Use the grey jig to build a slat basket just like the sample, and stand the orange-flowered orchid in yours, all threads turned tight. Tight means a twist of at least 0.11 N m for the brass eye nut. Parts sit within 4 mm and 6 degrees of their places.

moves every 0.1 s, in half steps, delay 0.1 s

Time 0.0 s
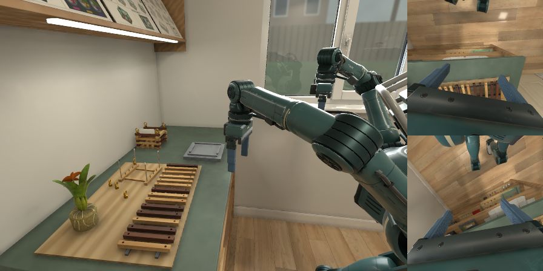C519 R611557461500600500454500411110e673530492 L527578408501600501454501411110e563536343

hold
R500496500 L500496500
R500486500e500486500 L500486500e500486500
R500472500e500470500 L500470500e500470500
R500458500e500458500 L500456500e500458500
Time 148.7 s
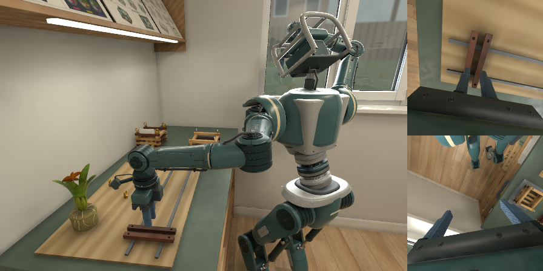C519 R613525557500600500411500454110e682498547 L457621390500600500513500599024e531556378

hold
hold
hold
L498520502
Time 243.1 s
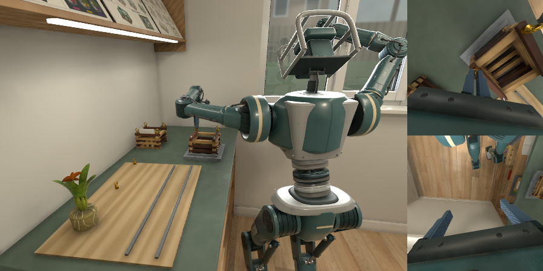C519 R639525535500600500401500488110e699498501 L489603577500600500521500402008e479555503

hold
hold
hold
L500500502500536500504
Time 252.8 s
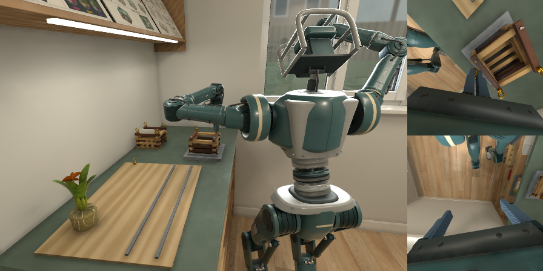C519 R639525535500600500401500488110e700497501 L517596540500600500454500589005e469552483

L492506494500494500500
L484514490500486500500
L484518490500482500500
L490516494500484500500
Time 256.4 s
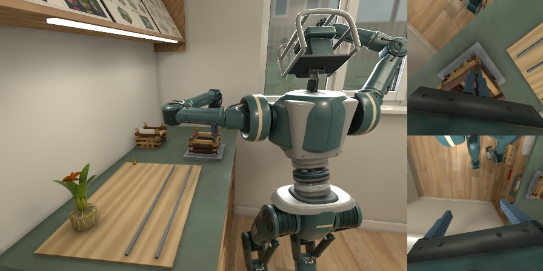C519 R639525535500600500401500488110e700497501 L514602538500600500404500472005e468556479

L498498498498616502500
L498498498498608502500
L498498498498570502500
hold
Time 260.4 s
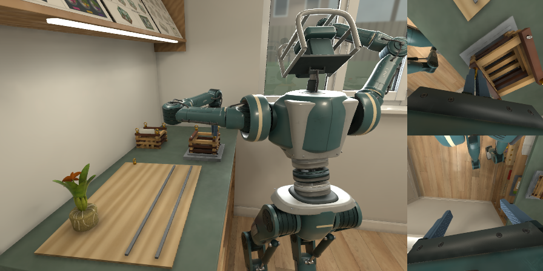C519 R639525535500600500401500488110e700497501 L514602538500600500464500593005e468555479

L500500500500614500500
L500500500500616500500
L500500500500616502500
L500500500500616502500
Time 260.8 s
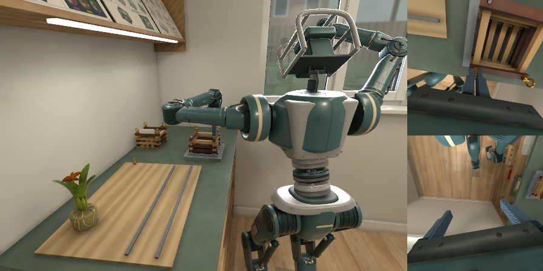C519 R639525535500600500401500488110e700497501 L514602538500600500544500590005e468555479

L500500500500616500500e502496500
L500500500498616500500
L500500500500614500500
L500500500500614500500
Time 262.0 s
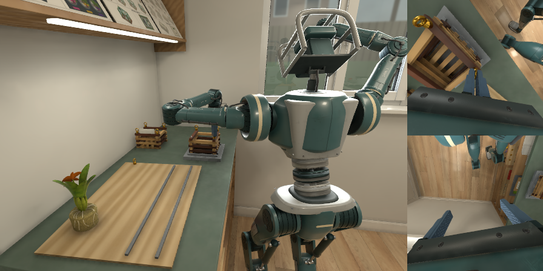C519 R639525535500600500401500488110e700497501 L514602538500600500519500402005e469556480

L500500500500614500500
L500500500500614500500
L500500500500616500500
L500500500498616500500
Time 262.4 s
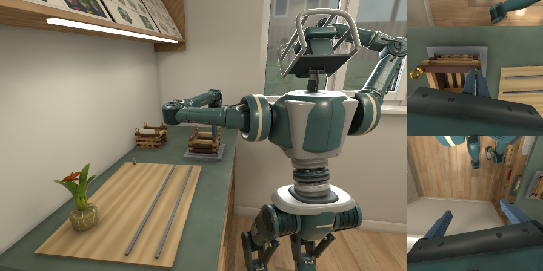C519 R639525535500600500401500488110e700497501 L514602538500600500441500419005e468556479

L500498500498616502500
L500498500500614502500e502496498
L500498500500616500500
L500498500498616500500
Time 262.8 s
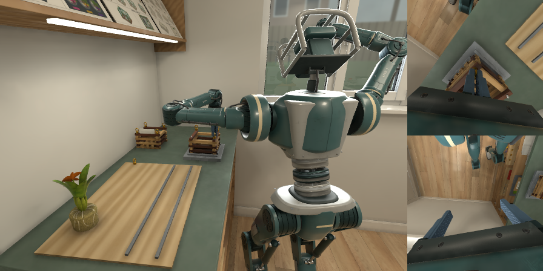C519 R639525535500600500401500488110e700498501 L514602538500600500401500490005e468555479

L500500500498608500500
L500500500500568500500
L500498500500526500500
hold
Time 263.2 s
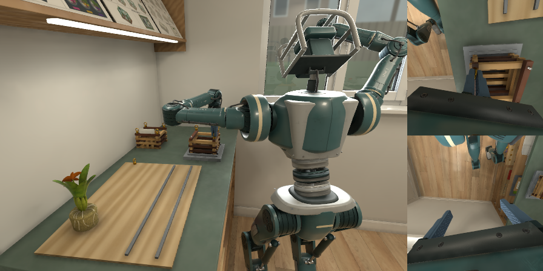C519 R639525535500600500401500488110e700497501 L514603538500600500413500549005e468556479

hold
L500498500502454502522
L500498500502408500500
L500500500500386500500e502494498
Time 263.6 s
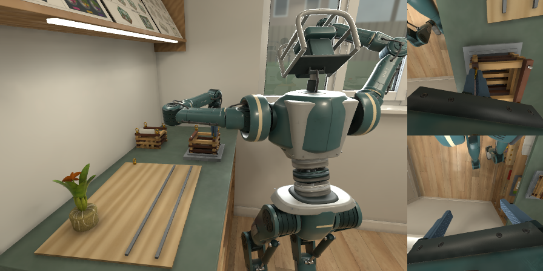C519 R639525535500600500401500488110e700497501 L514602538500600500405500530012e468556479

L500502500500384500500
L500500500500384500500
L500500500502384498500
L500500500502384498500
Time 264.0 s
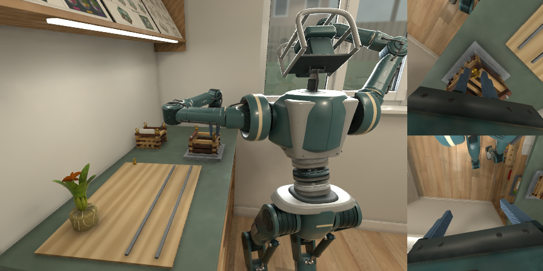C519 R639525535500600500401500488110e700497501 L514602538500600500414500450027e468556479

L500500500500384500500
Re500502500 L500500500500384500500e500494502
L500500500500384500500
L500500500502384500500
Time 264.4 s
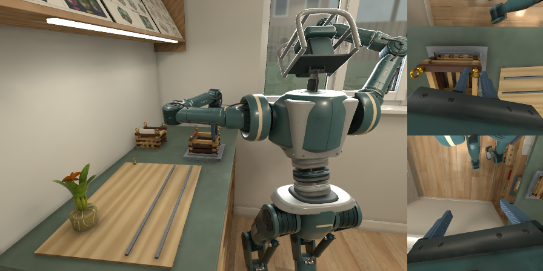C519 R639525535500600500401500488110e700497501 L514602539500600500480500402027e469555479

L500500500502384498500
L500500500502384498500
L500500500500384500500
L500500500500384500500e502494500
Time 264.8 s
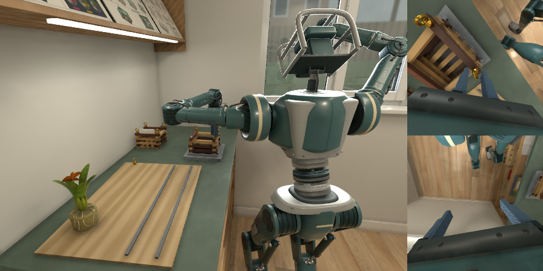C519 R639525535500600500401500488110e700497501 L514602538500600500559500419027e468556479

L500500500500384500500
L500500500502384500500
L500500500502384500500
L500500500502384500500
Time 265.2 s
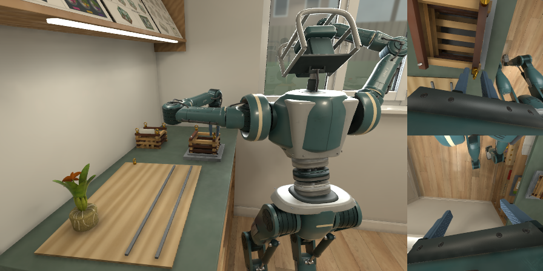C519 R639525535500600500401500488110e700497501 L514602539500600500600500490027e468555479

L500500500500384498500
Re500502500 L500500500500384498500e500494500
L500500500500384500500
L500500500500384500500
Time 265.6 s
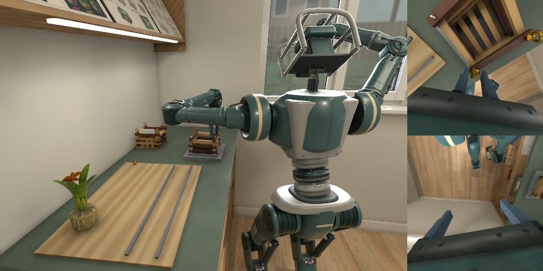C519 R639525535500600500401500488110e700497501 L514602539500600500574500568027e468555479

L500500500500384500500
L500500500502384500500
L500500500502384500500
L500500500502384500500e500494498
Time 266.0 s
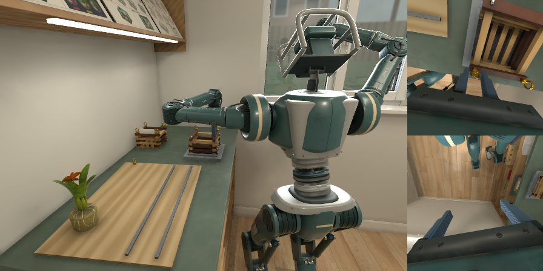C519 R639525535500600500401500488110e700497501 L514602538500600500499500600027e468555479

L500500500500392498479
L500500500500432498500
L500502500500482500500
L500500500500544502500
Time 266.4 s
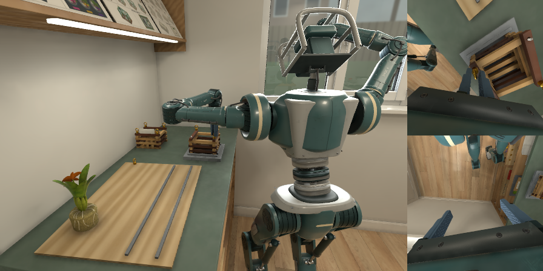C519 R639525535500600500401500488110e700497501 L514602538500600500442500582009e468554479

L500500500500590500500
L500500500498612500500
L500500500500616502500
Re500502500 L500500500500616502500e500496500
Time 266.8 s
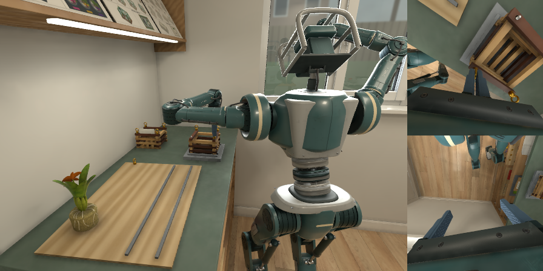C519 R639525535500600500401500488110e700497501 L514602538500600500501500600005e468555479

L500500500500616500500
L500500500498616500500
L500500500498616500500
L500500500500616500500
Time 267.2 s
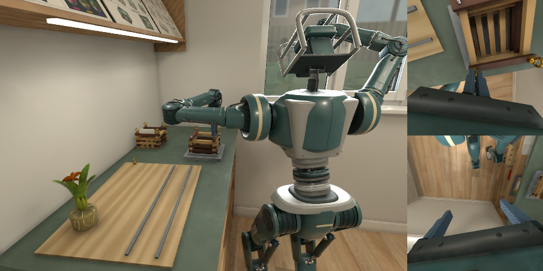C519 R639525535500600500401500488110e700497501 L514602538500600500575500566005e468555479

L500500500500616500500
Re500502500 L500500500500616502500e500496500
L500500500500616502500
L500500500500616500500
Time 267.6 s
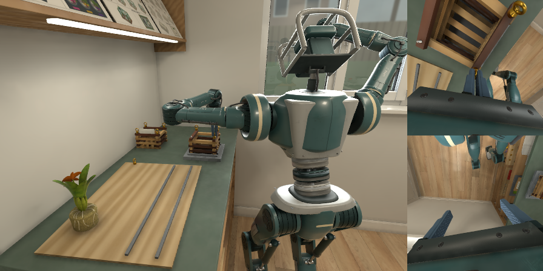C519 R639525535500600500401500488110e700497501 L514602538500600500599500489005e468555479

L500500500498616500500
L500500500498616500500
L500500500500616502500
Re500502500 L500498500500616500500e500496500
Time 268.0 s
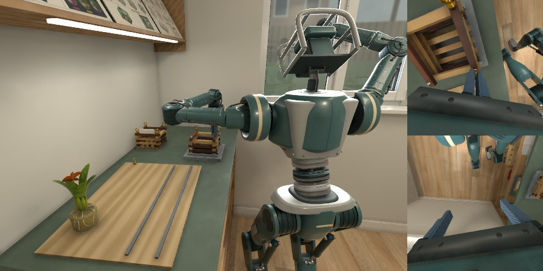C519 R639525535500600500401500488110e700497501 L514602538500600500558500419005e468556479

L500498500500616500500
L500498500500616500500
L500498500500616502500
L500498500498616502500
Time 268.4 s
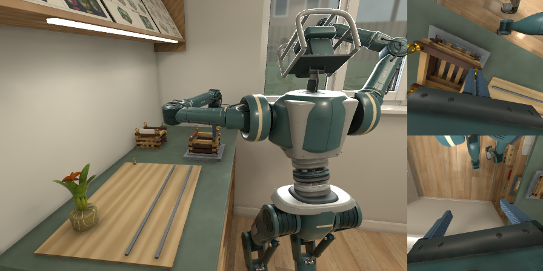C519 R639525535500600500401500488110e700498501 L514602538500600500479500402005e468556479

L502500500498616502500e502496502
L500498500500616500500
L500498500500616500500
L500500500498616500500
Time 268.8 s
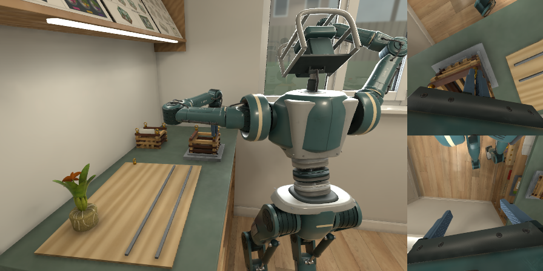C519 R639525535500600500401500488110e700497501 L514602538500600500413500450005e468555479

L500500500498616502500
L500498502500616500500
L500498500500608500500
Re500502500 L500498500500570500500e500494500
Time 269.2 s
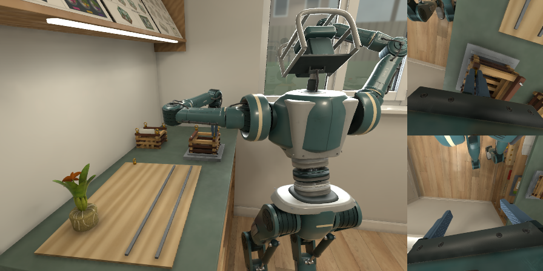C519 R639525535500600500401500488110e700497501 L514603538501600500405500531005e468556479

hold
hold
hold
L500500500500454500522
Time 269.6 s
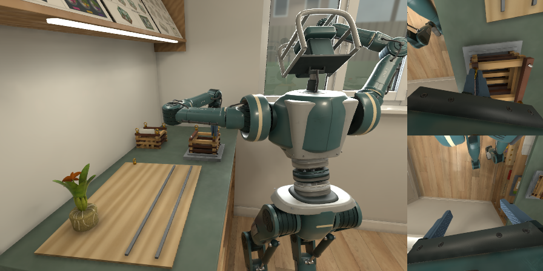C519 R639525535500600500401500488110e700498501 L514602539500600500413500550005e468555479

L500500500500408500500
L500500500500386500500
L500500500500384500500
L500500500502384500500
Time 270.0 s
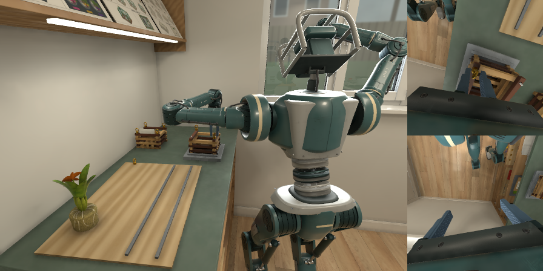C519 R639525535500600500401500488110e700498501 L514602539500600500401500490027e469556479

Re500502500 L500500500502384500500e500494498
L500500500500384500500
L500498500500384498500
L500500500500384498500
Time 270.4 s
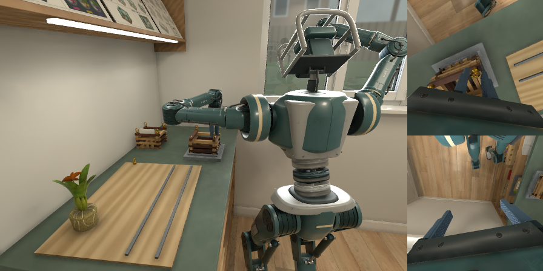C519 R639525535500600500401500488110e700498501 L514602539500600500441500419027e469555480

L500500500502384500500
L500500500502384500500
L500500500500384500500e500496498
L500500500500384498500
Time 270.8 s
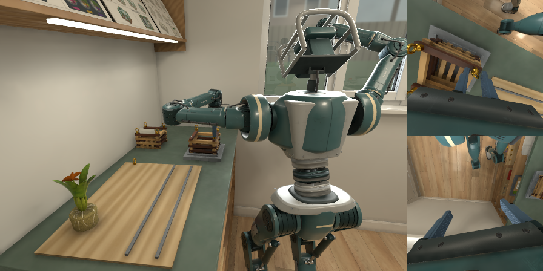C519 R639525535500600500401500488110e700498501 L514602539500600500521500402027e468555479

L500500500500384500500
L500500500502384500500
L500500500502384500500
L500500500500384500500e500494498
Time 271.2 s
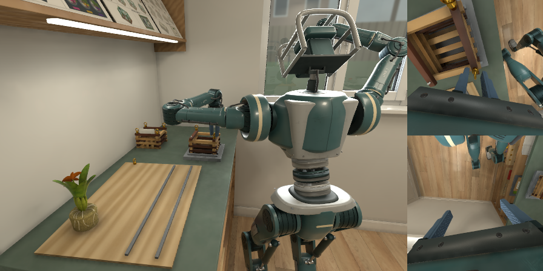C519 R639525535500600500401500488110e700498501 L514602539500600500587500450027e468556479

L500500500500384500500
L500500500502384500500
L500500500502384500500
L500500500502384498500
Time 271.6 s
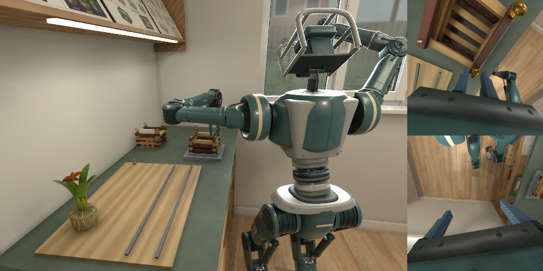C519 R639525535500600500401500488110e700497501 L514602538500600500595500531027e468555479

L500500500500384498500
Re500502500 L500500500500384500500e500494500
L500500500500384500500
L502500500500384500500
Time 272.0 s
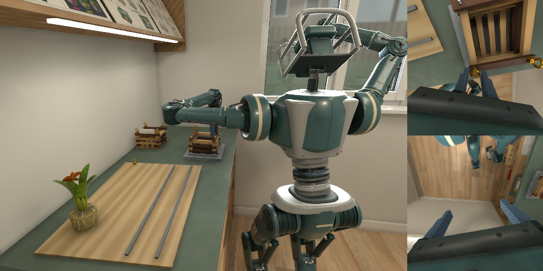C519 R639525535500600500401500488110e700498501 L514602539500600500541500591027e468554479

L500500500500384500500
L500500500502384500500
L500500500502392500479
L500500500500432498500
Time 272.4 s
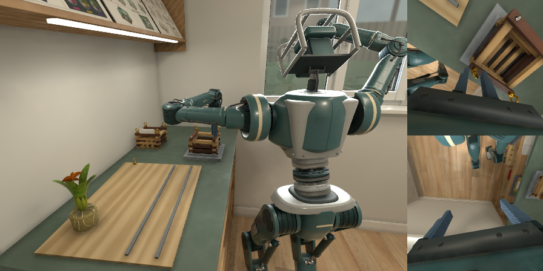C519 R639525535500600500401500488110e700498501 L514602538500600500460500591027e468555479

L500500500500482498500
L500500500500542500500e500494498
L500500500500590502500
L500500500500612502500
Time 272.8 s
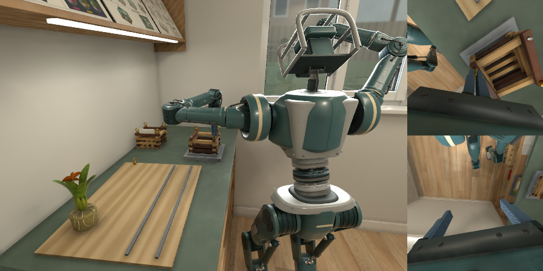C519 R639525535500600500401500488110e700497501 L514602538500600500461500592005e468554479

L500500500498616500500
L500500500498616500500
L500500500500616500500
Re500502500 L500500500500616500500e500496498
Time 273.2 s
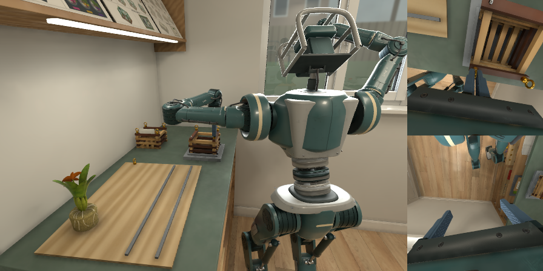C519 R639525535500600500401500488110e700497501 L514602538500600500542500591005e468555479

L500500500500616502500
L500500500500616502500
L500500500500616500500
L500500500498616500500
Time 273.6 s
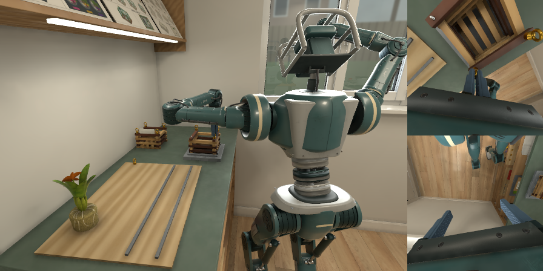C519 R639525535500600500401500488110e700497501 L514602538500600500595500530005e468555479

L500500500498616500500
Re500502500 L500500500500616500500e500496500
L500500500500616500500
L500500500500616502500
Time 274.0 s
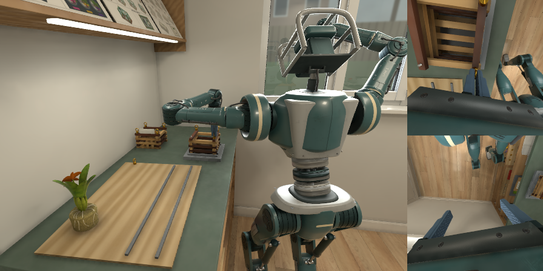C519 R639525535500600500401500488110e700498501 L514602538500600500586500449005e468555479

L500500500500616502500
L500500500498616500500
L500500500498616500500
Re500502500 L500500500500616500500e500496500
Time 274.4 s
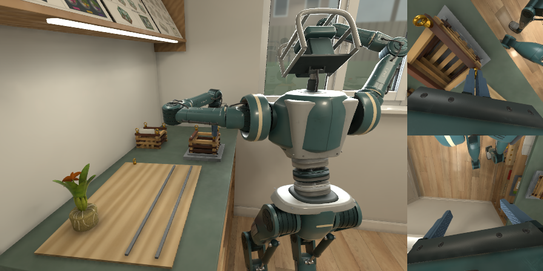C519 R639525535500600500401500488110e700498501 L514602538500600500520500402005e468556479

L500500500500616500500
L500500500500616502500
L500500500500616502500
L500500500498616500500
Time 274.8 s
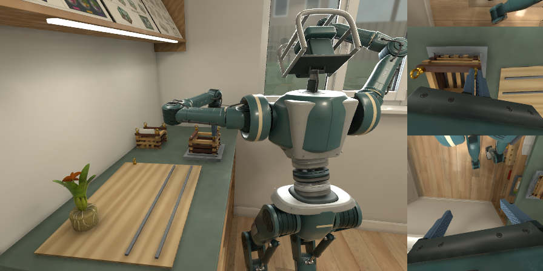C519 R639525535500600500401500488110e700498502 L514602538500600500441500419005e468556479

L500500500498616500500
Re500502500 L500500500500616502500e500494500
L500500500500616502500
L500498500498616500500
